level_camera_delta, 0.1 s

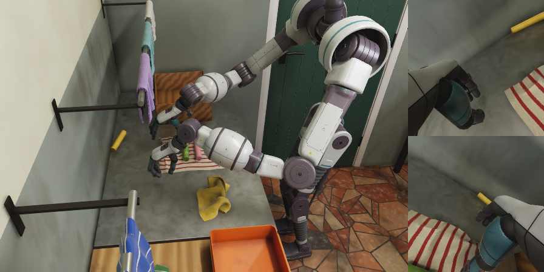R -187 1032 1370, -3 100 0, -100 -3 1, 109, tips 21 -7 153, 30 124 155, 5 122 155. L -178 1036 1121, 1 100 0, 99 -1 10, 29, tips 21 -33 153, 30 -83 154, 6 -83 154. Base. Camera 1913, 0 60 80, 100 1 0

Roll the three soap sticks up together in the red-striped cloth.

R452498517500506502501t500500500m500500500 L500500500500500500501t500500500i500499500m500500500 B500500500
